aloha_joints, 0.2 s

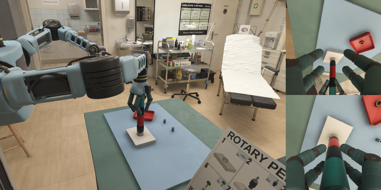R joints 101 31 -102 85 -80 84 -149, 527 -129 1025, 0 0 -100, 93 37 0, 24, tips 18 -20 131, 19 20 131, -19 20 131, -19 -20 131. L joints 121 49 -127 113 -62 44 62, 469 100 1034, 13 -48 -87, 97 26 0, 36, tips 19 26 131, 19 -26 131, -19 -26 131, -19 26 131. Torso joints 741. Base. Camera 221 -753 1407, 41 81 -41, 89 -45 2
[2.119, 0.854, -2.221, 1.970, -1.073, 0.759, 1.082, 0.32, 0.019, 0.026, 0.131, 0.019, -0.026, 0.131, -0.019, -0.026, 0.131, -0.019, 0.026, 0.131, 1.765, 0.535, -1.787, 1.478, -1.401, 1.471, -2.606, 0.21, 0.018, -0.020, 0.131, 0.019, 0.020, 0.131, -0.019, 0.020, 0.131, -0.019, -0.020, 0.131, 0.741, 0.000, 0.000, 0.000]

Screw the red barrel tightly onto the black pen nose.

[2.118, 0.854, -2.221, 1.969, -1.073, 0.759, 1.082, 0.32, 0.019, 0.026, 0.131, 0.019, -0.026, 0.131, -0.019, -0.026, 0.131, -0.019, 0.026, 0.131, 1.767, 0.534, -1.786, 1.470, -1.399, 1.475, -2.610, 0.14, 0.018, -0.016, 0.131, 0.019, 0.015, 0.131, -0.019, 0.015, 0.131, -0.019, -0.016, 0.131, 0.741, 0.000, 0.000, 0.000]
